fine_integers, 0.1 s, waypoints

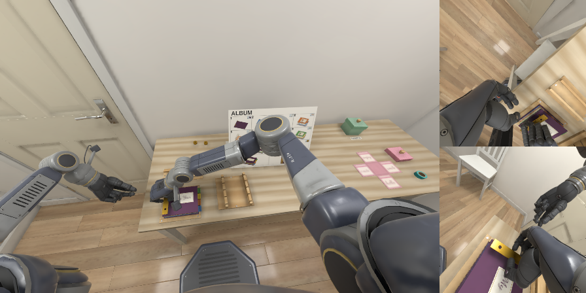R 354 191 44, 0 0 -100, 0 100 0, 9, tips 17 30 107, 18 62 108, 6 45 63, -10 43 56, -22 42 51. L 394 314 99, -16 -86 -48, -2 -49 87, 12, tips 15 -33 124, 23 -61 125, 6 -60 125, -10 -40 66, -21 -39 60. Base. Camera 110 -7 675, 63 -8 -77, -13 -99 0
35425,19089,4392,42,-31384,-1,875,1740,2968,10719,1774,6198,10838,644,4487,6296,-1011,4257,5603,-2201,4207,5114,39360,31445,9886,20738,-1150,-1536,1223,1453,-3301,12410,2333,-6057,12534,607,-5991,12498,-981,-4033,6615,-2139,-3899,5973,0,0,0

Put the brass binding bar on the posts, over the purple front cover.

35395,19116,3417,54,-31375,3,0,1714,3957,10126,1975,5133,10290,645,4495,6297,-961,4131,5686,-2128,4113,5108,39360,31410,9897,20758,-1096,-1622,1234,1388,-3432,12407,2329,-5970,12533,612,-6008,12594,-987,-4047,6560,-2082,-3902,5911,-2,13,7
